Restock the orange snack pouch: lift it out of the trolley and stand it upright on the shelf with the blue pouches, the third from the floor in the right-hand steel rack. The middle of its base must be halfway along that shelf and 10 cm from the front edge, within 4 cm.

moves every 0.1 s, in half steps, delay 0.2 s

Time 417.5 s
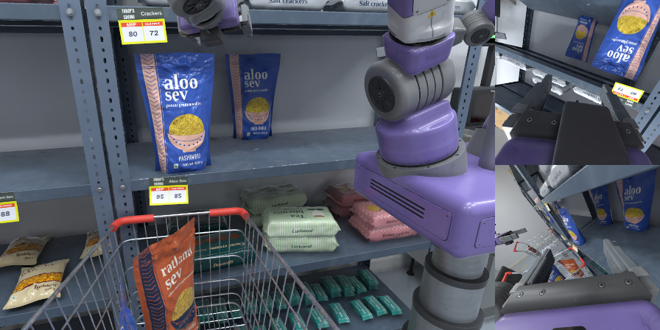C519 R592494486403519518523528593094e684436429 L488490421513523596401513510094e548445357

hold
L499508506497500502500
L498518511492502506500
L497532520485504513500
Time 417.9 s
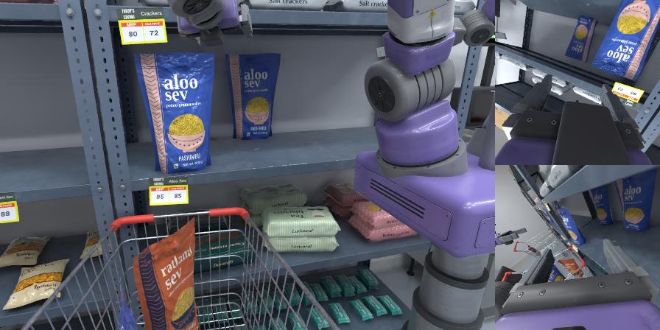C519 R592494486403519518523528593094e684436429 L488490422513524596401513510094e548445357

L494544529479504519500
L491554533475504520500
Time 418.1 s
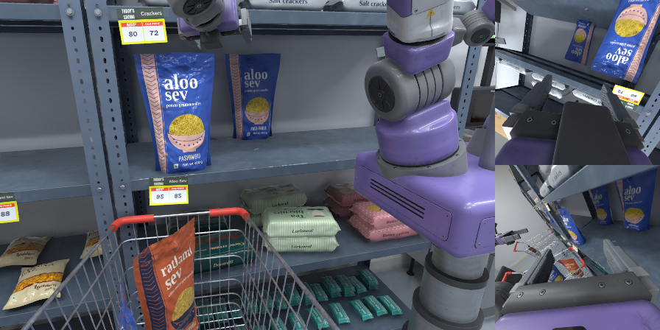C519 R592494486403519518523528593094e684436429 L488492423513528595401510511094e548445358

L493558535473504521500
L491560533473504524500
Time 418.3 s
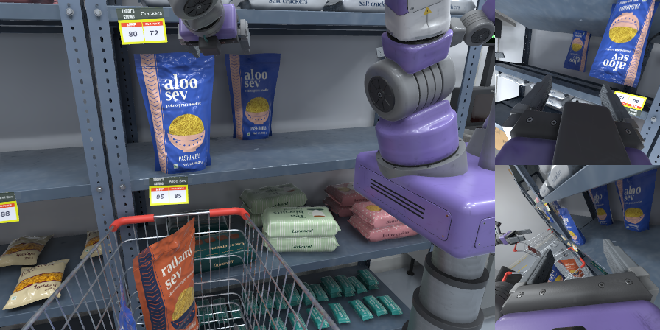C519 R592494486403519518523528593094e684436429 L487498427512537592401503512094e546443361

L487562531473504524500
L485566528472504522500
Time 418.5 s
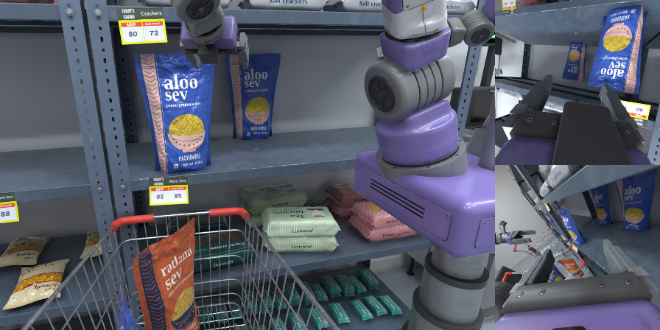C519 R592494486403519518523528593094e684436429 L486504430510547588401496514094e545442365

L483570524472504522500
L479576519473506521500
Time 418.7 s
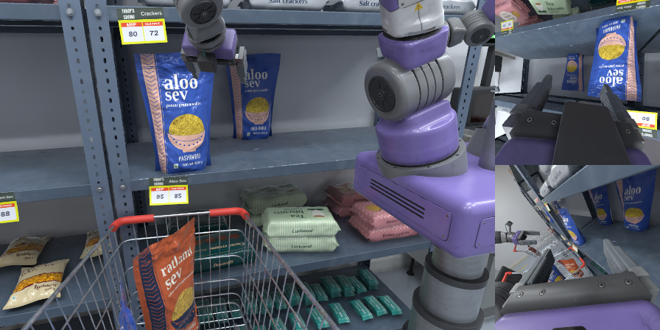C519 R592494486403519518523528593094e684436429 L484511434507557582402489516094e544441369

L475580517475504523500
L472582512475504523500
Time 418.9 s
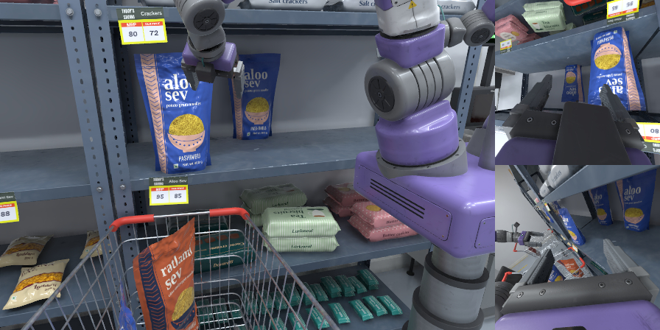C519 R592494486403519519523528593094e684436429 L483519436503566575404482520094e542440374

L469584505475504520500e469504637
L466586500475504520500e463520629
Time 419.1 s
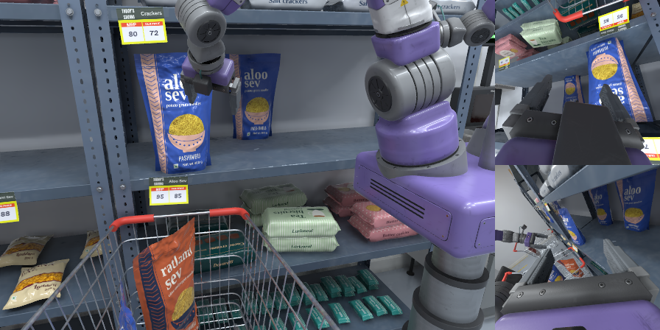C519 R592494486404519519523528593094e684436429 L480528438499572569406476523094e538439383

L461594490478504521500e456538607
L458596486481504518500
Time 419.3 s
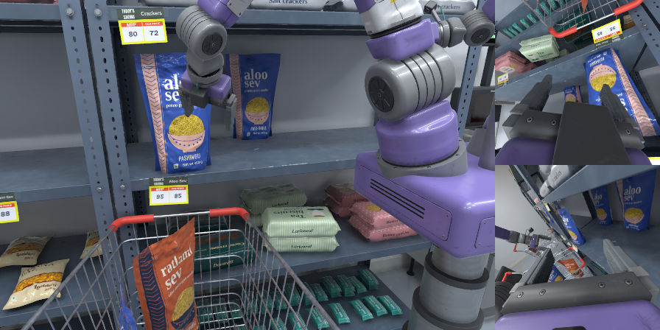C519 R592494486403519519523528593094e684436429 L476538438494579562408472528094e535439398

L455596478482502515500
L456594475483502514500
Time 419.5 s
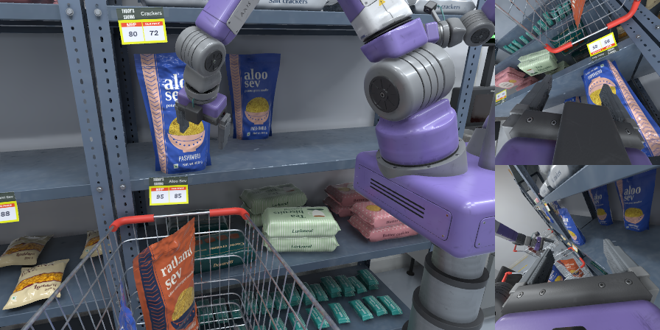C519 R592494486403519519523528593094e684436429 L472548437489583555411468532094e530443410

L456592472485502513500
L456590472486502512500
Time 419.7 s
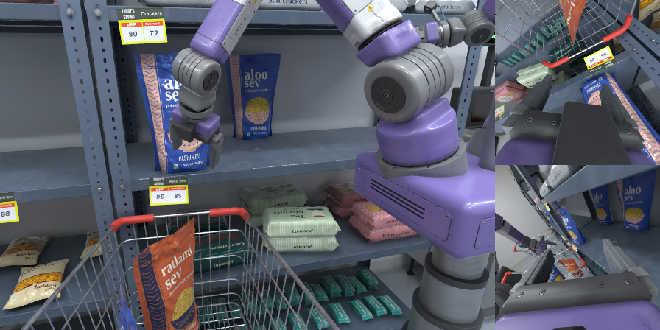C519 R592494486403519518523528593094e684436429 L467559435485586550413465535094e524450418

L457590474486502512500
L457590477486502512500e455580529
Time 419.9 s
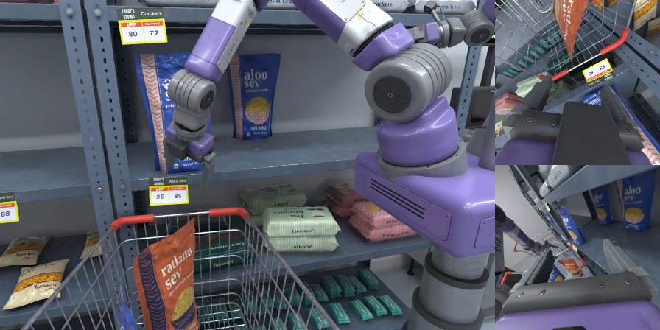C519 R592494486403519518523528593094e684436429 L462569431482588545415463538094e517457423

L458588483490502510500e460582526
L461586493493502507500
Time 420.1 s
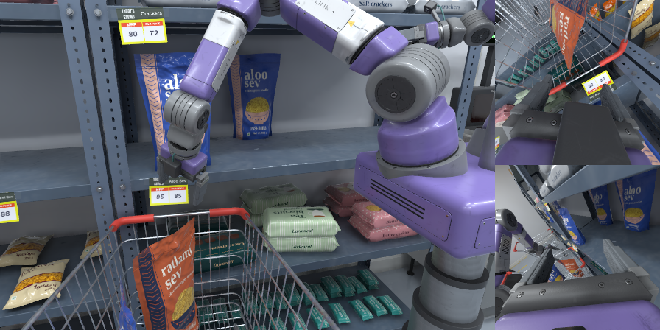C519 R592494486403519518523528593094e684436429 L457580429479589540417462540094e511466426

L464582501495500506500
L467574506
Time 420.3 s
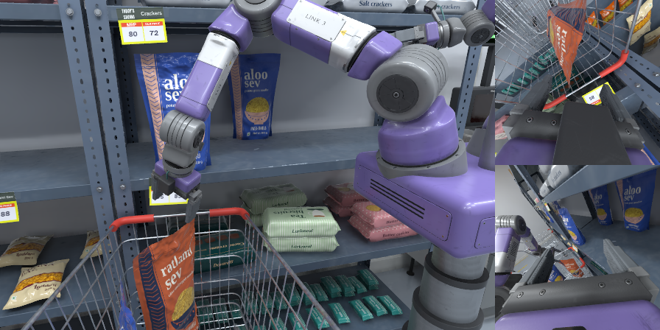C519 R592494486403519518523528593094e684436429 L453590427476590538418461542094e507475429

L474558508
L484538509498500501500
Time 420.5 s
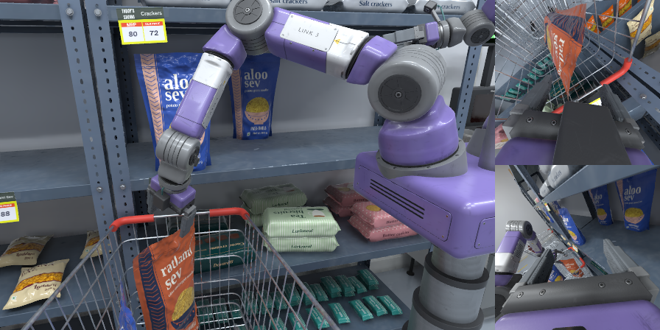C519 R592494486403519518523528593094e684436429 L449599427475590536419460543094e503484430

L493516505
hold
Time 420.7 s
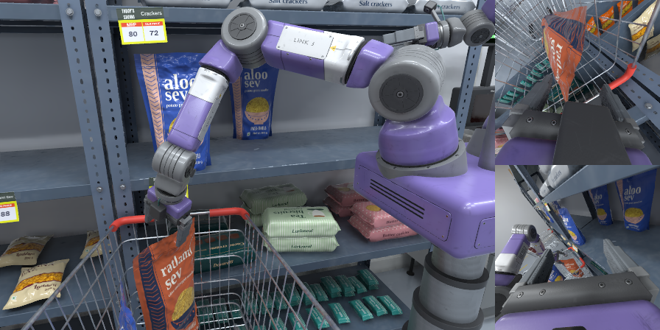C519 R592494486403519518523528593094e684436429 L447605428475590536419460543094e501491430

L500498500
hold
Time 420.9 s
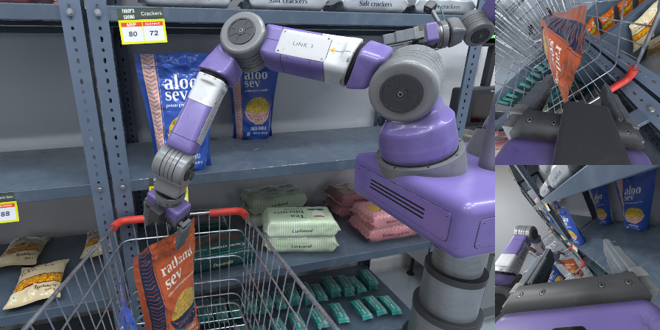C519 R592494486403519518523528593094e684436429 L446606428474590535419460543094e500493430

L500504503500502500460
L501518504500504500460
L503530505500504500460
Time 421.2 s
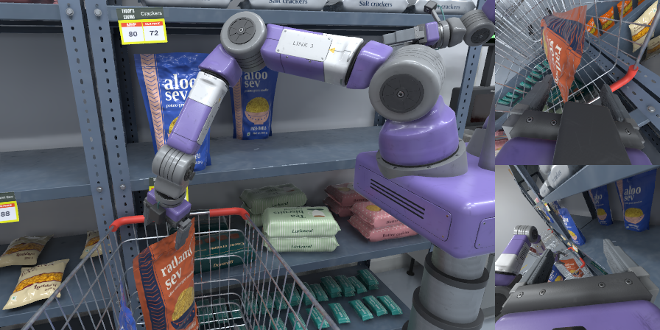C519 R592494486403519518523528593094e684436429 L446606428474590535419460543094e500493430

L503532505500504500460
L502524503500504500460
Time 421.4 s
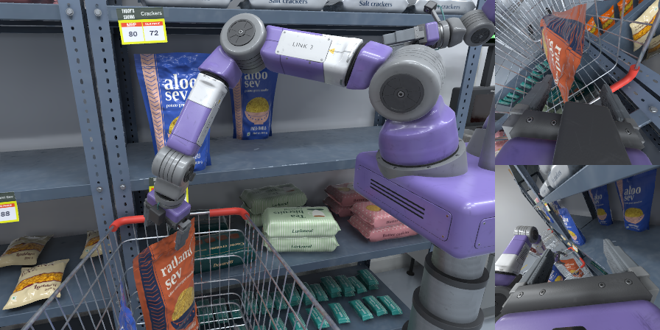C519 R592494486403519518523528593094e684436429 L446607429475590536420460545092e500495430

L503512500500502500461
hold
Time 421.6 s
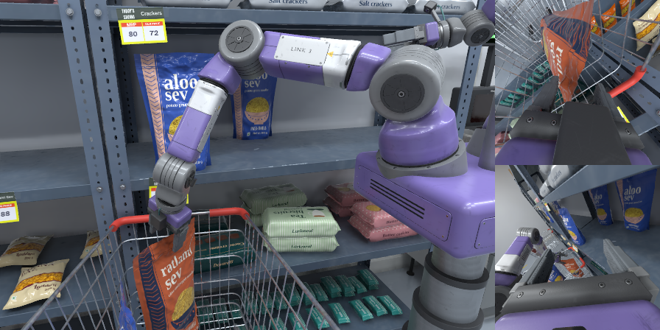C519 R592494486403519518523528593094e684436429 L447611429475590536421460546063e499498430

hold
L500498500500500500476
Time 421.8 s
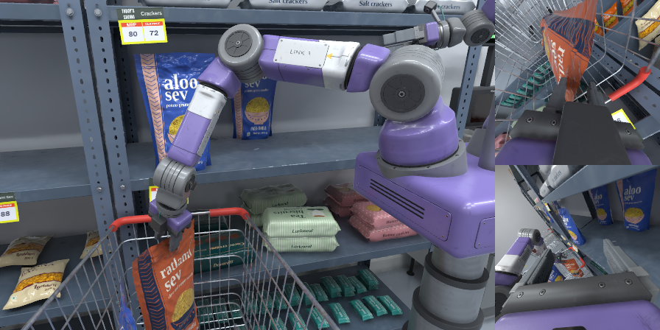C519 R592494486403519518523528593094e684436429 L447613430476590536421460547034e499499430

hold
hold
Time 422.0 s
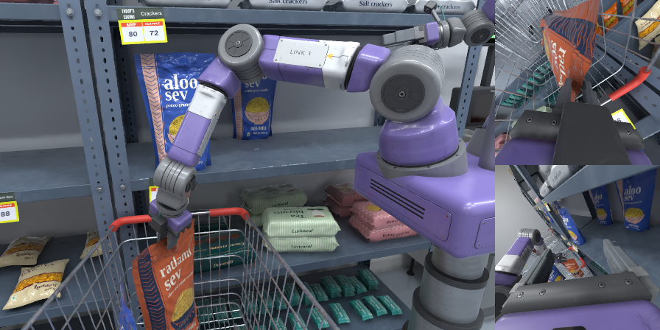C519 R592494486403519518523528593094e684436429 L447613430476590536421460547024e499499430

hold
hold
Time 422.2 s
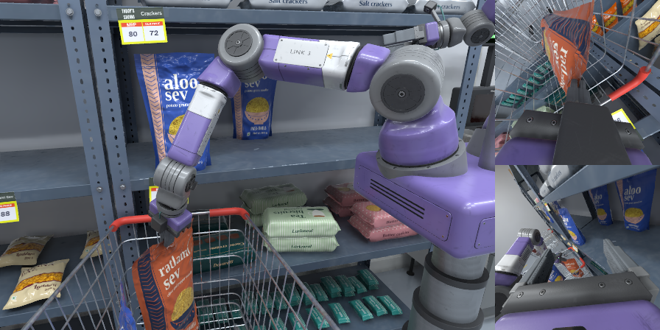C519 R592494486403519518523528593094e684436429 L447612429476590536421460547002e499499430

hold
hold
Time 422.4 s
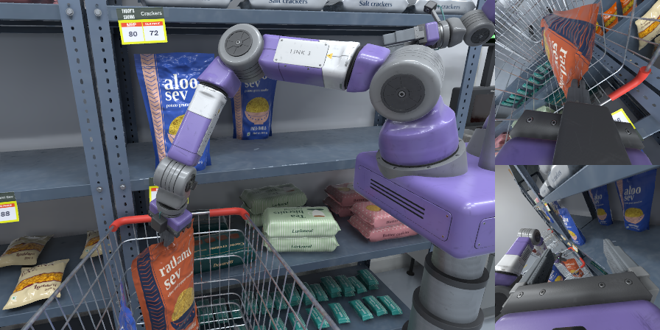C519 R592494486403519518523528593094e684436429 L447612429476590536421460547002e499499430

hold
hold
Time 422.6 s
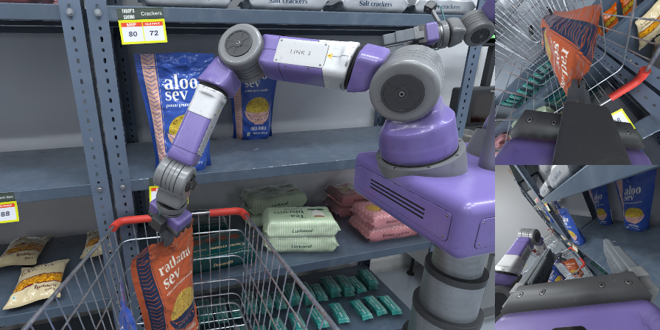C519 R592494486403519518523528593094e684436429 L447612429476590536421460547002e499499430

hold
hold
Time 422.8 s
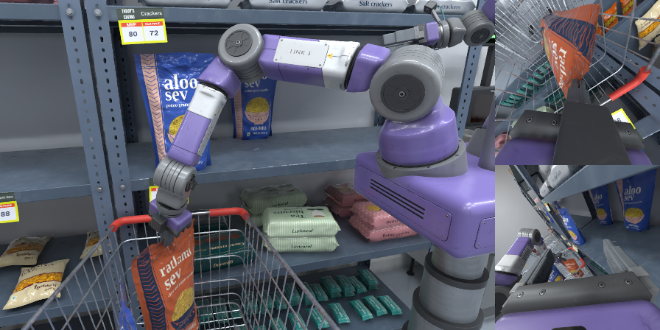C519 R592494486403519518523528593094e684436429 L447612429476590536421460547002e499499430

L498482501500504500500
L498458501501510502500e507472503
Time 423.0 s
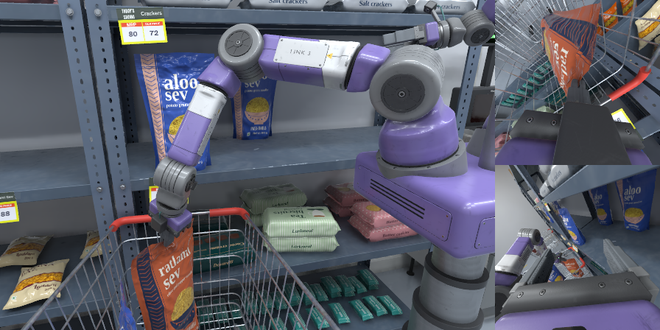C519 R592494486403519518523528593094e684436429 L447612429476590536421460547002e499499430

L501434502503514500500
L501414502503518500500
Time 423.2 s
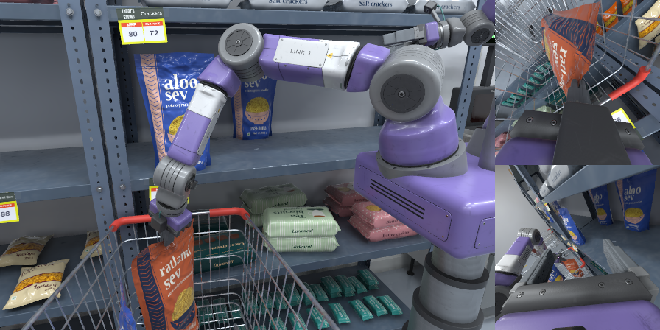C519 R592494486403519518523528593094e684436429 L447611430476590537422460547002e499497430

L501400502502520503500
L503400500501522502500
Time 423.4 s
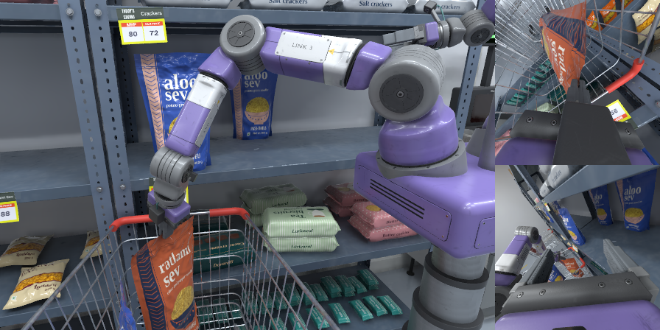C519 R592494486403519518523528593094e684436429 L447604430478590538424459551004e500493430

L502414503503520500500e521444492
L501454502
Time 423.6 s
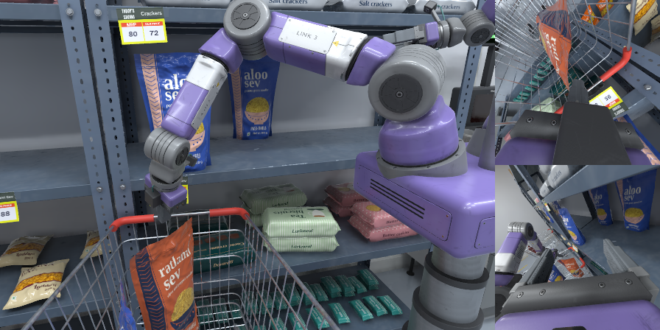C519 R592494486403519518523528593094e684436429 L447593430479589541429458556000e502484429

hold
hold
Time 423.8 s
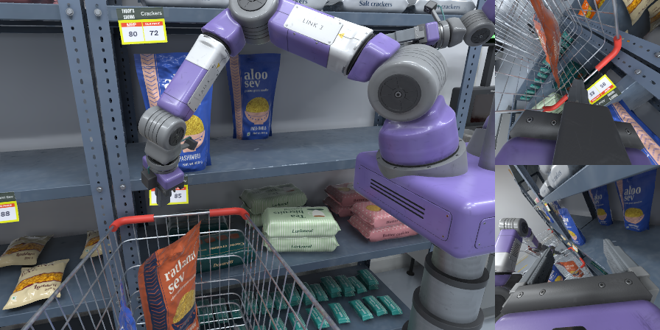C519 R592494486403518518523528593094e684436429 L447583430482589543434457561000e505478428

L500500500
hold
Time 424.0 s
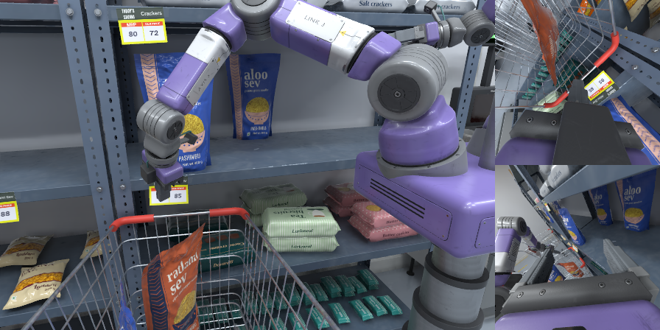C519 R592494486403519518523528593094e684436429 L447581430483588543434457562000e505477428

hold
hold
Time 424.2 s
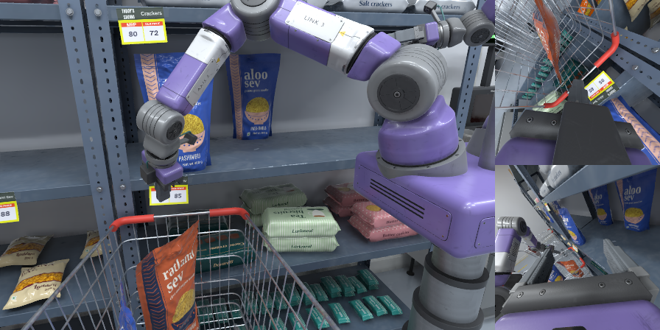C519 R592494486403519518523528593094e684436429 L447582430483588544434457562000e505477428

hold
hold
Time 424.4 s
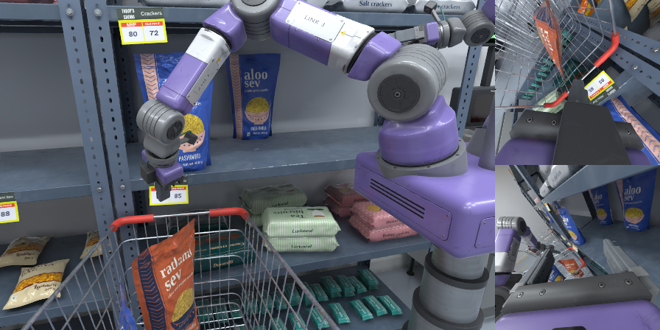C519 R592494486403519518523528593094e684436429 L447581430483588544434457562000e505477428

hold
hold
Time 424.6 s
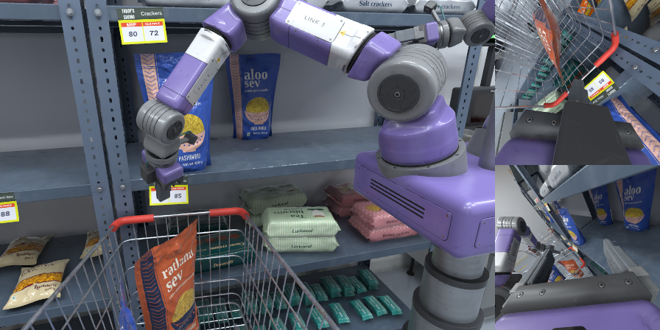C519 R592494486403519518523528593094e684436429 L447581430483588544434457562000e505477428

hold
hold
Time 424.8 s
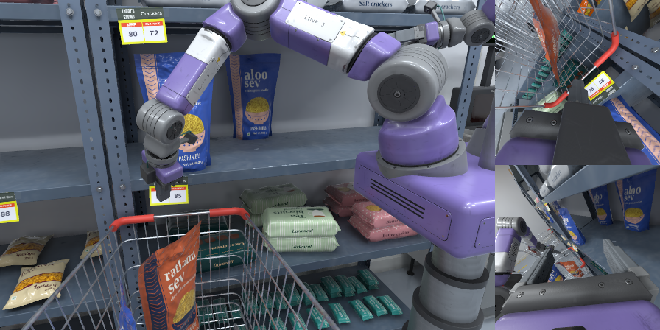C519 R592494486403519518523528593094e684436429 L447581430483588544434457562000e505477428

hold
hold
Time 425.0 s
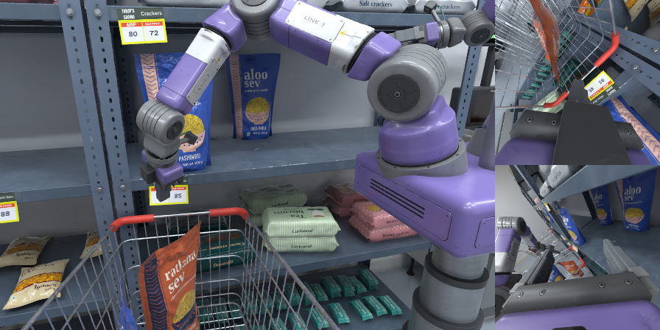C519 R592494486403519518523528593094e684436429 L447582430483588544434457562000e505477428

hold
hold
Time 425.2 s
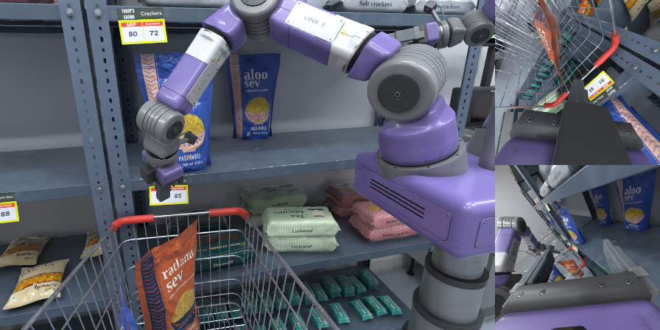C519 R592494486403519518523528593094e684436429 L447582430483588544434457562000e505477428

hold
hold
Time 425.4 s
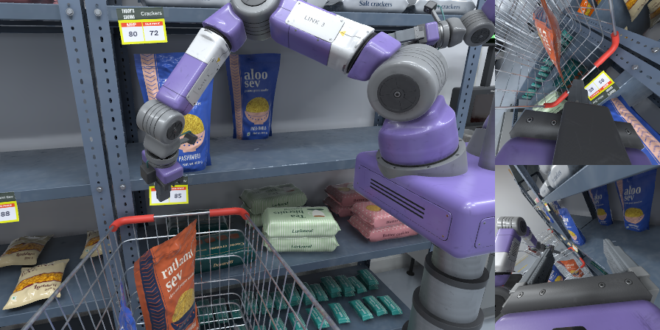C519 R592494486403519518523528593094e684436429 L447582430483588544434457562000e505477428

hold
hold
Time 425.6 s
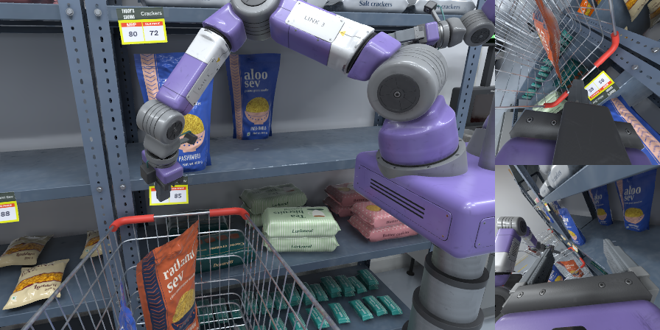C519 R592494486403519518523528593094e684436429 L447582430483588544434457562000e505477428

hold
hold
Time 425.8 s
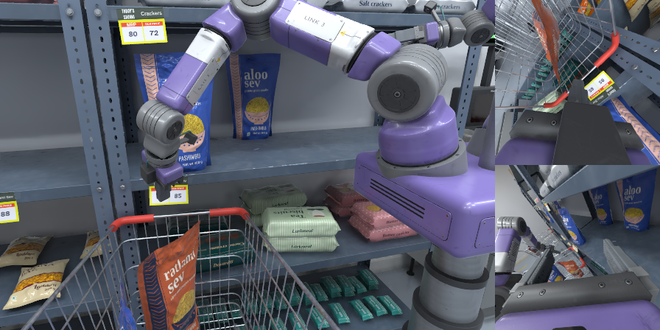C519 R592494486403519518523528593094e684436429 L447582430483588544434457562000e505477428

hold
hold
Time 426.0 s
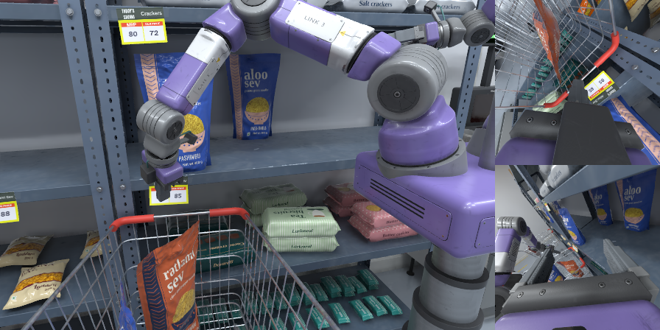C519 R592494486403519518523528593094e684436429 L447582430483588544434457562000e505477428

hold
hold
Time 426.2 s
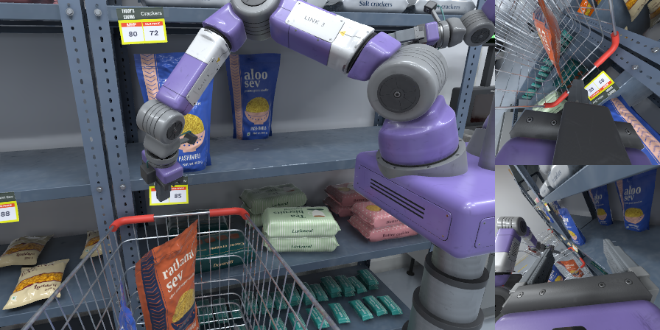C519 R592494486403519518523528593094e684436429 L447581430483588544434457562000e505477428

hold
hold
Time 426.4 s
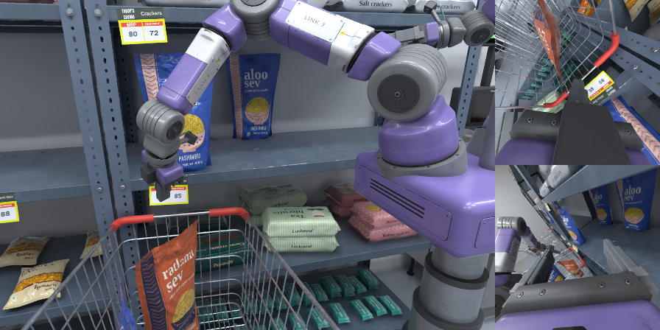C519 R592494486403519518523528593094e684436429 L447581430483588544434457562000e505477428

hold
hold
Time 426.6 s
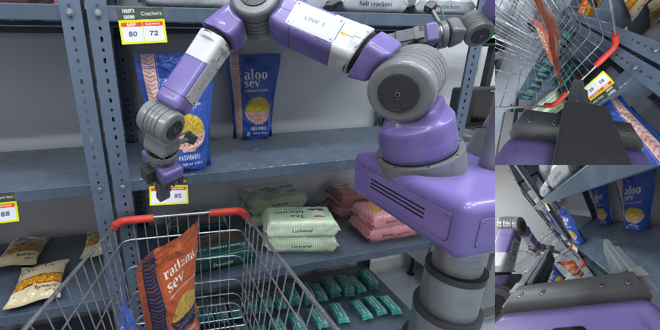C519 R592494486403519518523528593094e684436429 L447581430483588544434457562000e505477428

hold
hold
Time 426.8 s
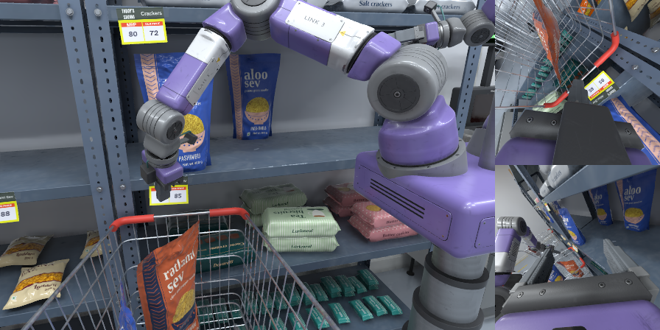C519 R592494486403519518523528593094e684436429 L447581430483588544434457562000e505477428

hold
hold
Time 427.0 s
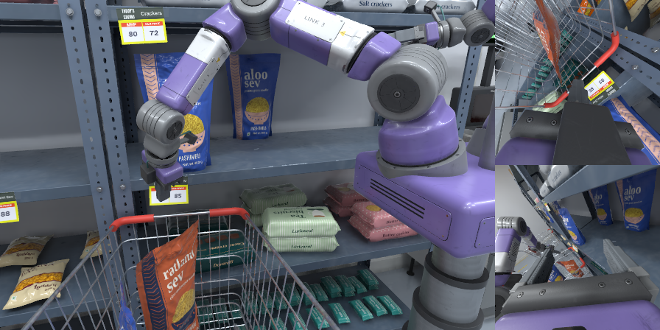C519 R592494486403519518523528593094e684436429 L447581430483588544434457562000e505477428

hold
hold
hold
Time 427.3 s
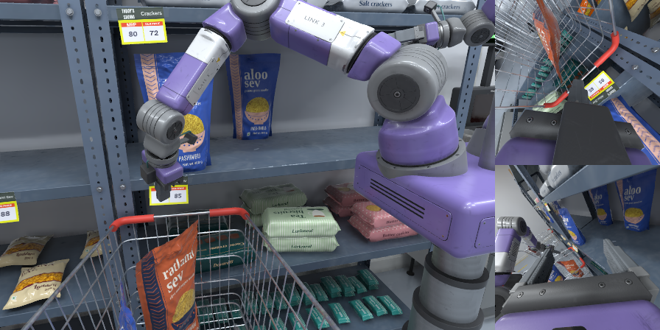C519 R592494486403519518523528593094e684436429 L447581430483588544434457562000e505477428

hold
L503512498500496500540
L506526498499492498540
L509542496499488498540
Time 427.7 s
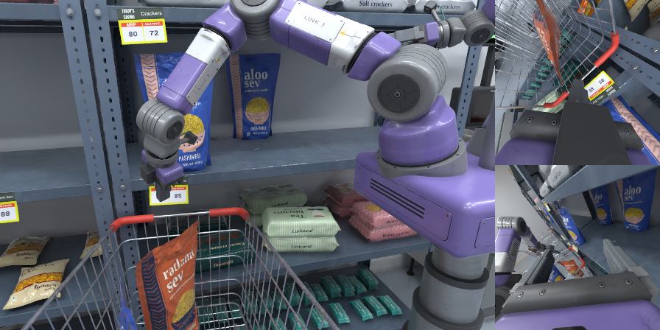C519 R592494486403519518523528593094e684436429 L447582430483588543434457562000e505477428

L513554494497486500540
L517564493496482498540
